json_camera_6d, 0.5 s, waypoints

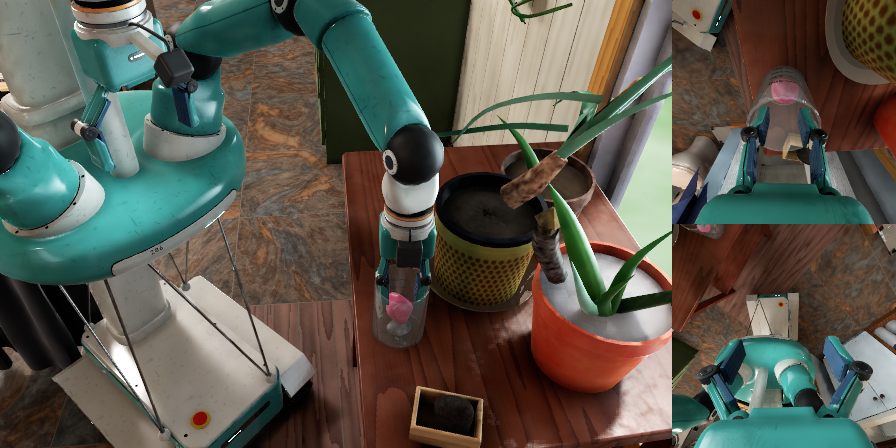R -205 -88 605, 1 74 67, -66 51 -55, 96. L 96 101 809, 1 79 61, 100 0 -3, 38. Camera 711, -2 -74 -67
{"right": {"position": [-0.205, -0.088, 0.605], "rotation": [0.753, 0.433, -0.495, -0.657, 0.512, -0.553], "gripper": 0.096}, "left": {"position": [0.096, 0.101, 0.809], "rotation": [0.022, -0.615, 0.789, 1.000, 0.003, -0.026], "gripper": 0.038}}

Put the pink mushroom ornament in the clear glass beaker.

{"right": {"position": [-0.205, -0.088, 0.605], "rotation": [0.753, 0.432, -0.496, -0.657, 0.512, -0.553], "gripper": 0.096}, "left": {"position": [0.095, 0.035, 0.750], "rotation": [0.023, -0.614, 0.789, 1.000, 0.003, -0.027], "gripper": 0.038}}
